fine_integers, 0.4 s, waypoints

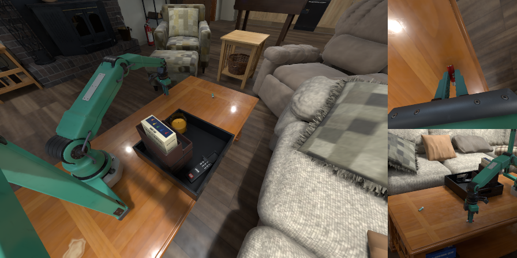R 616 179 36, 2 1 -100, 23 97 1, 13. Camera 44 -475 584, 54 38 -75, 57 -82 0
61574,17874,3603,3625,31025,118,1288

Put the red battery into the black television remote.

59148,11159,10792,3250,28038,1408,0
